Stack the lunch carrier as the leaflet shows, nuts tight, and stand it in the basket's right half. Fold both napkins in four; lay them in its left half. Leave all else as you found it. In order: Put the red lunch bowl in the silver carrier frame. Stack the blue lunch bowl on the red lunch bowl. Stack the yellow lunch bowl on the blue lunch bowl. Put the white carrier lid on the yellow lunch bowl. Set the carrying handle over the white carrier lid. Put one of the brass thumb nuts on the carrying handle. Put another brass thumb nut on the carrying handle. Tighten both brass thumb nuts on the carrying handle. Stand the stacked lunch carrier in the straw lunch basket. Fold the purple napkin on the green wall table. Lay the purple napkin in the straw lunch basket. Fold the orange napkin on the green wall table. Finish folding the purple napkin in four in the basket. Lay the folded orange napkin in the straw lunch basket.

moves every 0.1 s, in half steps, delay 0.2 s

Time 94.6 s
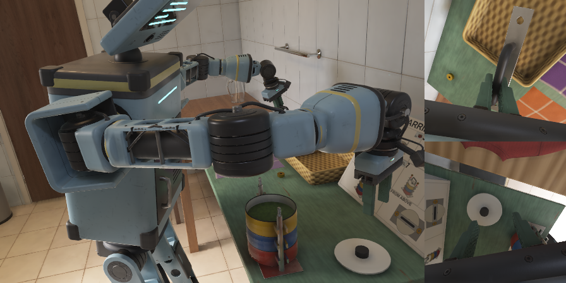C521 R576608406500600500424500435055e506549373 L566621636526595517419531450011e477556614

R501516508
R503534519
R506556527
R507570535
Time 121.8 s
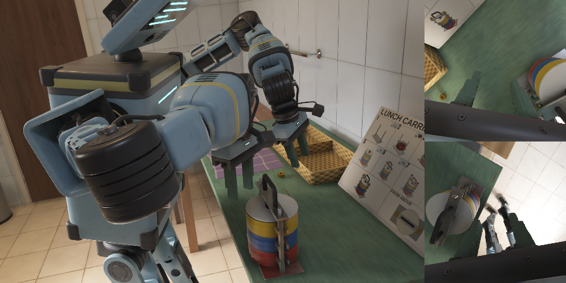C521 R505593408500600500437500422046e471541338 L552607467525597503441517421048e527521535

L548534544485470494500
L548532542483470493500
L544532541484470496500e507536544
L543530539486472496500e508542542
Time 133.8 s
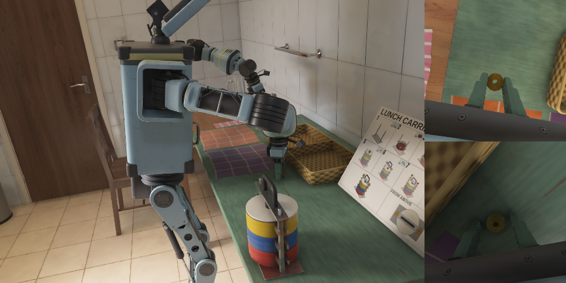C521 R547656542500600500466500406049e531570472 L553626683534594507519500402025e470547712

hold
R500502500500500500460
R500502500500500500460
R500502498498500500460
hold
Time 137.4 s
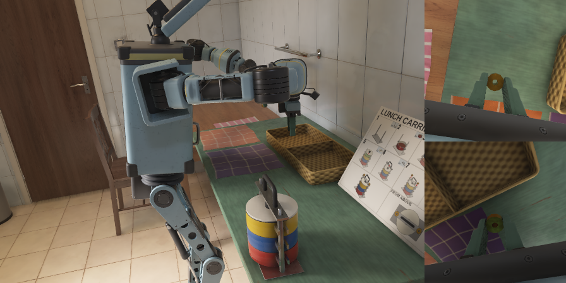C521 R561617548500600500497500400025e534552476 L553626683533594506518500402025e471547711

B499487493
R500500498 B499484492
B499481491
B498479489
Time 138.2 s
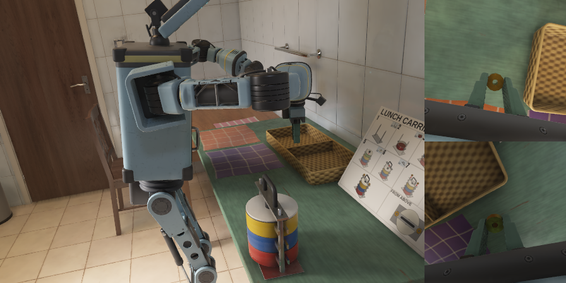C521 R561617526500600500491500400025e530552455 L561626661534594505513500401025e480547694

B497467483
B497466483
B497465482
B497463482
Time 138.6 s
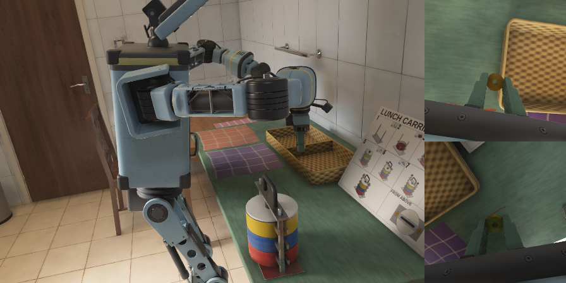C521 R559617506500600500486500401025e525552437 L566626640534594503508500400025e487547678

B497462481
B497461480
B497461480
B497461481
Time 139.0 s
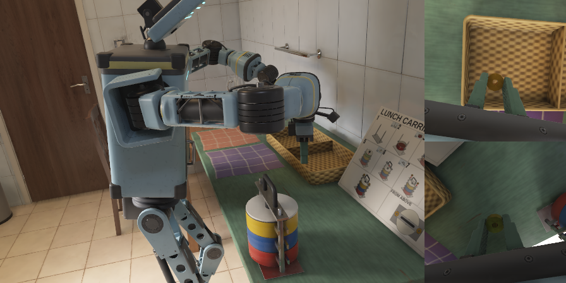C521 R557617482500600500480500402025e518552416 L572626617534594501502500400025e495547659

B497462481
B497462481
B497463481
B497464481
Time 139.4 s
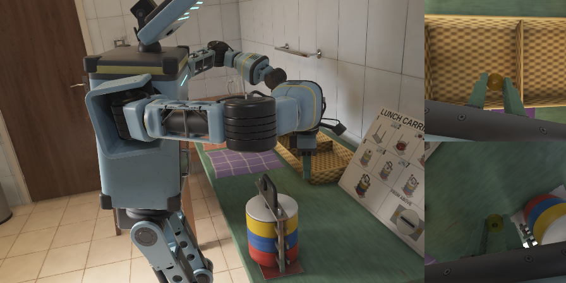C521 R552617459500600500475500403025e510552395 L575626592534594499496500400025e501547638

B497465482
B497467483
B498468484
B498470485
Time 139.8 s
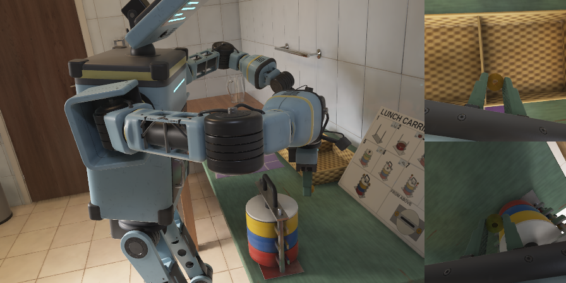C521 R547617438500600500469500405025e501552376 L577626569534594497491500400025e506547620

L500500500 B498473487
B498475488
B498477488
B499480490
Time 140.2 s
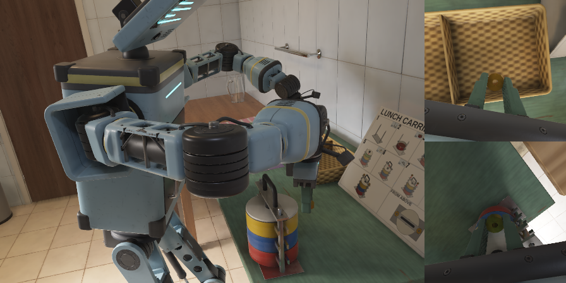C521 R543617421500600500465500406025e494552362 L578626551534594496486500401025e509547605

B499483492
B499486493
B499490494
B500493496
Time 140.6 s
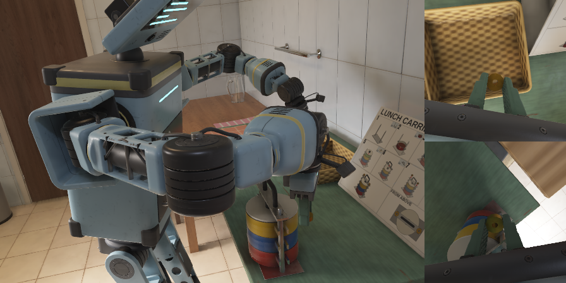C521 R539617411500600500463500407025e489552353 L578626540534594495484500401025e511547595

B500496498
hold
hold
hold
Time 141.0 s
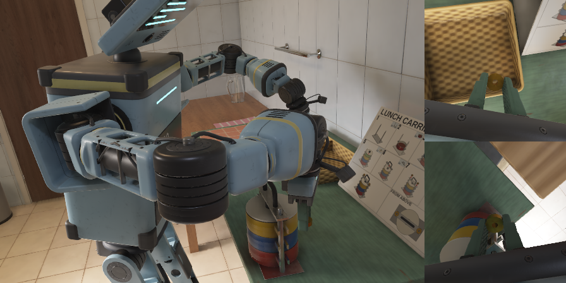C521 R538617408500600500462500408025e488552350 L579626537534594494483500401025e511547593

hold
hold
R498484500 L490496486
R495466503 L478490470500502500500
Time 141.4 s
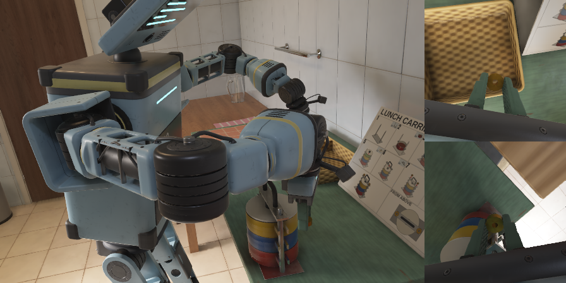C521 R538617408500600500462500408025e488552350 L578626537534594494483500401025e511547593

R482450513500498500500 L465482452500504500500
R468448523 L453480436500504500500
R459454530500498500500 L446476427500506500500e518482476
R456466534500498500500 L443474422500506500500e523478469
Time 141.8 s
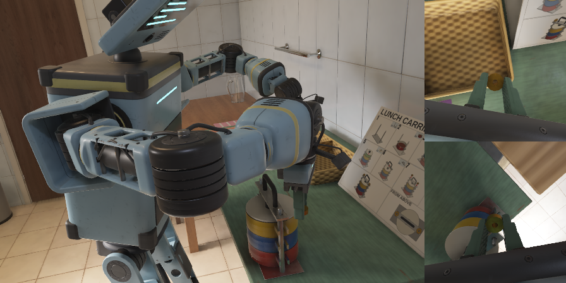C521 R534607411500600500463500407025e487548350 L571623527534594494481500402025e513546591

R463476527500498500500 L441474420500506502500e526478464
R475486518 L441476420500506502500e529480456
R488490510 L442474418500506500500e530478450
L441476420500506500500e531478444
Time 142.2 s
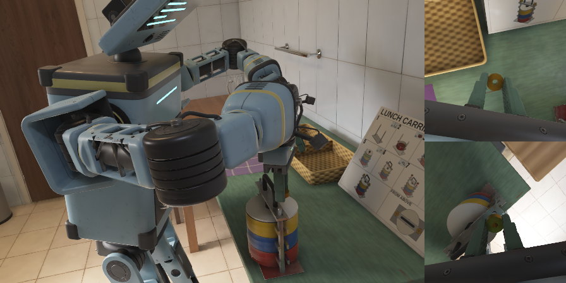C521 R527601417501600500464500407025e487544350 L559617509533594492476500403025e518541583

R500500500 L441474420500506500500
L443476420
L443474420500504500500
L441474420500506502500e524472423
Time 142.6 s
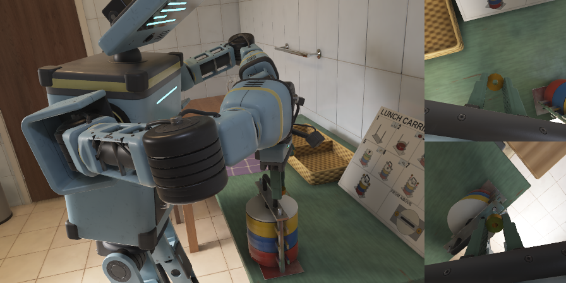C521 R526601417500600500464500407025e487544350 L546611492533594491473500404025e525536570

L443474420500506500500e519470418
L443476420500506500500e515474413
L441474420500506500500
L443476422500506500500
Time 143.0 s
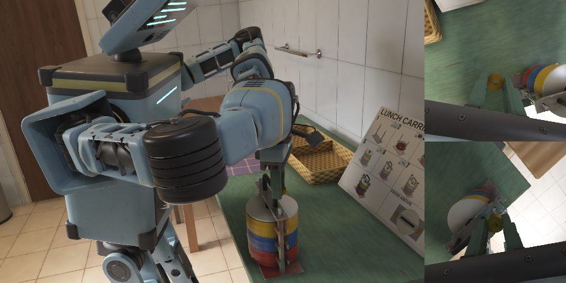C521 R526601417500600500464500407025e487544350 L534605474533594490469500405025e530530552

L448476429500506500500
L457482441
L470488459500502502500
L482492475e494490473
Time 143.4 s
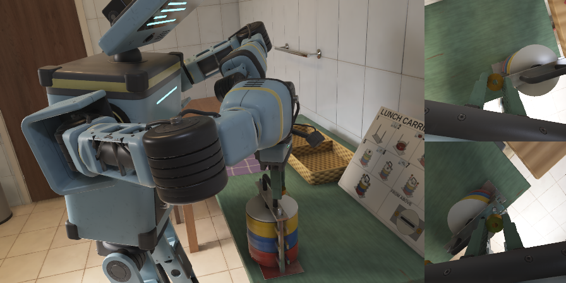C521 R526601417500600500464500407025e487544350 L523601458532594489465501406025e531527534

L492496489498502500500
hold
hold
hold
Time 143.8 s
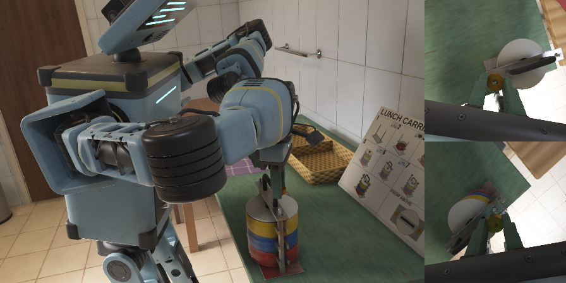C521 R526601417500600500464500407025e486544350 L520599455532594488464500407025e530526530

hold
hold
hold
R500498500
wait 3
R500518502 L502518500
R500536502 L504534501
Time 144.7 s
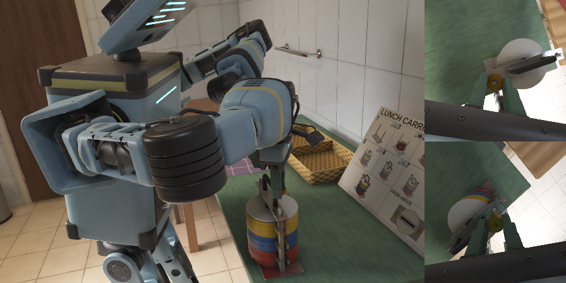C521 R526601417500600500464500407025e486544350 L520599455532594488464500407025e530526530

R500540500 L504538499502500500500
R502530500 L502528498
R500516500 L498516500
hold
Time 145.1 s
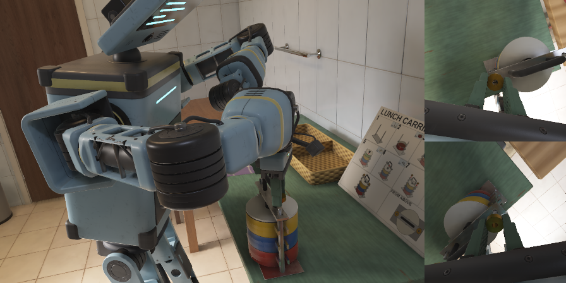C521 R526608417500600500464500407025e487548350 L521606455531594489464501407025e531530528

hold
hold
hold
R500504500 L500502500
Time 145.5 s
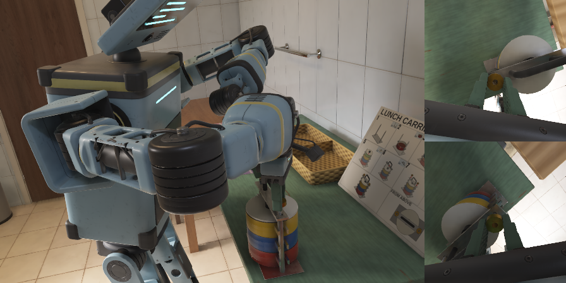C521 R526609417500600500464500407025e487548350 L521607455532594489464501407025e531530528

R500506500 L500506500
R500506500 L500508500
R500506500 L502506500
R500506500 L502506500
R500506500 L502508500
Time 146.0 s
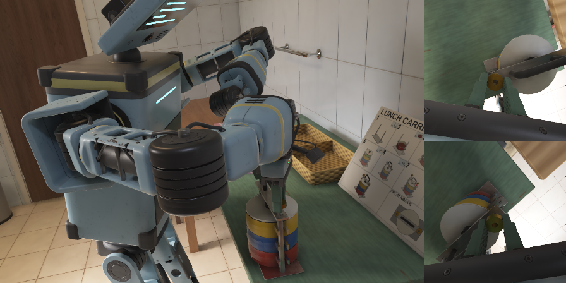C521 R526610417500600500464500407025e487549350 L521608455532594489464501407025e531531528

R502508500 L502512500
R502512500 L502510500
R502500500 L502498500
hold
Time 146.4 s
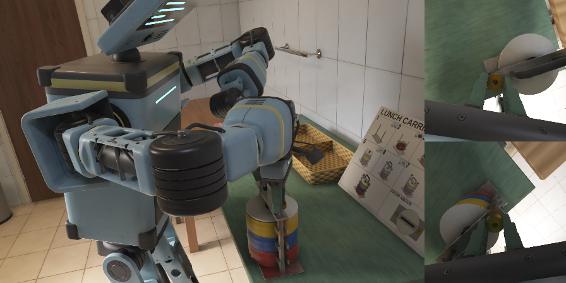C521 R526611417500600500464500407025e487549351 L521610455532594489464501407025e532532528

hold
hold
hold
hold
hold
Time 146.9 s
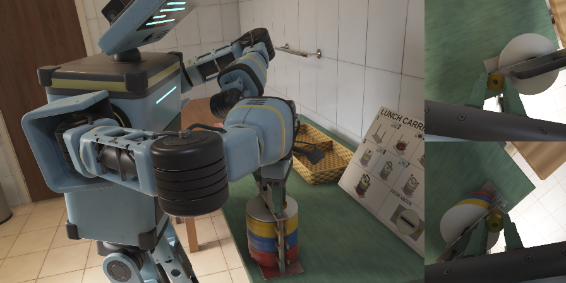C521 R526611417500600500464500407025e487549351 L521610455531594489464501407025e532532528

R498500498
hold
R498502498 L502502500
R500506500
R500508500 L502506500
R500512500
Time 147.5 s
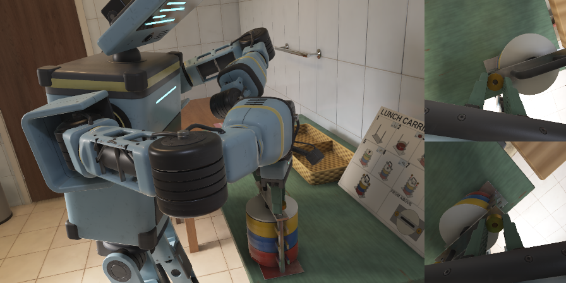C521 R526611417501600500464500407025e487549350 L521610455531594489464501407025e532532528

R502500500 L502500500
R500500500
hold
R500500500
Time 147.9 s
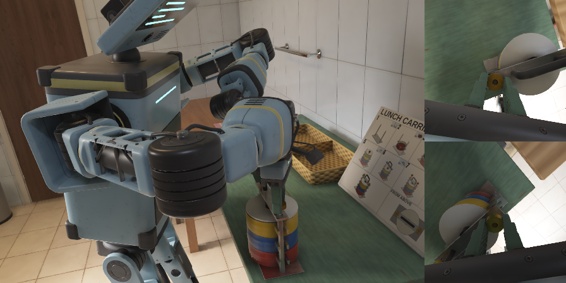C521 R526611417500600500464500407025e487549350 L521610455531594489464501407025e532532528

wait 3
R500500500 L500500500
R500500502 L500502500
R498502502
R498502502 L500504500
